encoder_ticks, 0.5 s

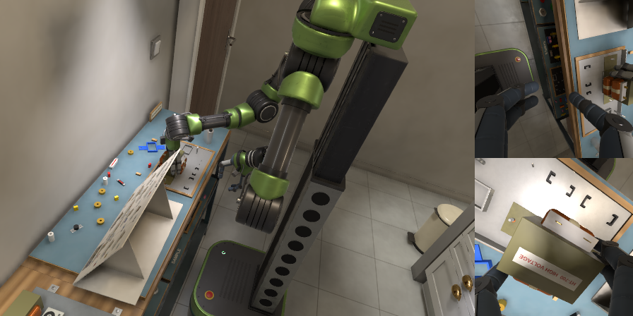R joints -41 15 72 -39 -94 -87, 463 25 80, -8 -3 -100, -59 81 2, 101, tips 0 -60 145, 12 58 147, -12 58 147. L joints -93 -43 125 -61 -78 -94, 218 99 143, 35 0 -94, 90 -27 33, 43, tips 0 30 145, 12 -30 147, -12 -30 147. Torso joints 832. Base. Camera 135 1051 1021, 6 -78 -62, -95 -23 21
1583,2215,2870,1610,980,1054,101,0,-60,145,12,58,147,-12,58,147,995,1554,3471,1358,1162,983,43,0,30,145,12,-30,147,-12,-30,147,832,0,0,2048

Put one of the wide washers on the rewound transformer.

1591,2208,2962,1603,894,1023,97,0,-55,145,12,54,147,-12,53,146,994,1554,3472,1358,1162,983,43,0,31,145,12,-30,146,-12,-30,146,832,0,0,2048
